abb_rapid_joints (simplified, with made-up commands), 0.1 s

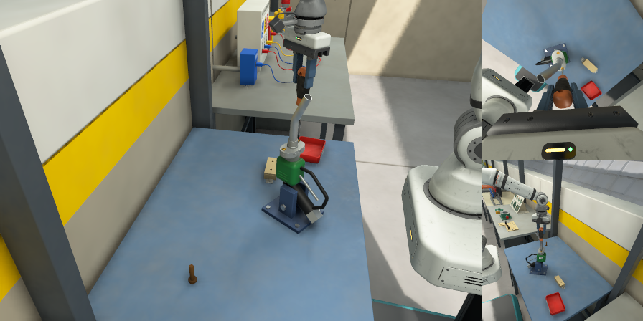R joints 11 3 111 -1 66 -59, 466 -82 399, -1 -1 -100, 75 -66 0, 32. Torso joints 511. Base. Camera 383 816 744, 22 -81 -55, -97 -26 0
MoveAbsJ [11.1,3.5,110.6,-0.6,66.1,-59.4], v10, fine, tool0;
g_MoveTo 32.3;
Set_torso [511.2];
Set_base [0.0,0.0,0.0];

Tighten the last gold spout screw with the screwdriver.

MoveAbsJ [11.3,3.6,110.9,-0.2,65.6,-35.8], v20, fine, tool0;
g_MoveTo 23.2;
Set_base [0.2,0.0,0.0];
